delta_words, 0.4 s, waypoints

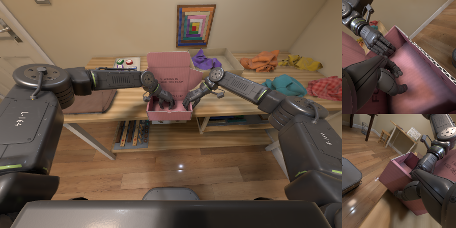R 106 469 402, -9 99 -12, -98 -10 -16, 5, tips 13 40 103, 17 58 104, 3 56 104, -10 54 102, -24 75 92. L -27 475 415, -5 100 0, -100 -5 -8, 25, tips 12 -20 104, 17 -56 105, 4 -58 105, -10 -59 102, -23 -61 91. Base. Head 0 52. Camera 1293, 0 79 61, 100 0 0

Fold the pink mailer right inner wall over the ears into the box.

R left 2 tipaway 0 close 5t501515493i500490497m500497499r500498500l500500500 L left 2 down 1 away 1 tipaway 0 open 1t500500500i501499500m500499500l500500500 B538577406
